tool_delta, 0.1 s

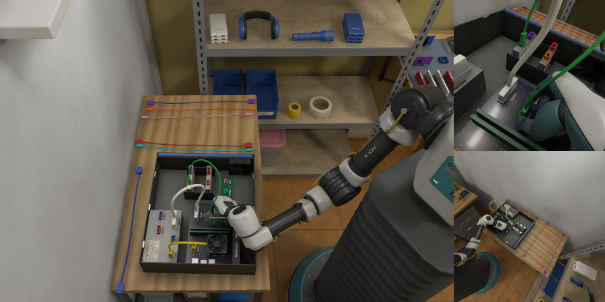R -53 1173 584, -38 92 -4, -13 -1 99, 10, tips 16 29 124, 16 64 125, 7 44 68, -10 42 61, -21 41 55. Base. Camera 1215, 0 81 59, 100 0 0

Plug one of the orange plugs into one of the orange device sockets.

R504500491500500500501t500500500i500501500m500498504r500498504l500499503
